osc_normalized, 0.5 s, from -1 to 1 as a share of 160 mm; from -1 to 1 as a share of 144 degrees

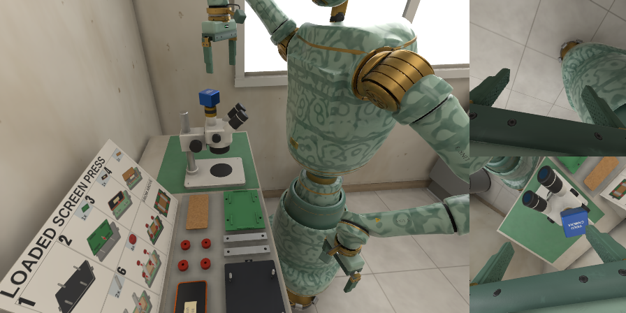R 388 -103 1169, 0 0 -100, 75 67 0, 110. L 137 338 624, 0 0 -100, 0 -100 0, 110. Base. Camera 536 637 1340, -20 -80 -57, -97 25 -2

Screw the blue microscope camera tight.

done
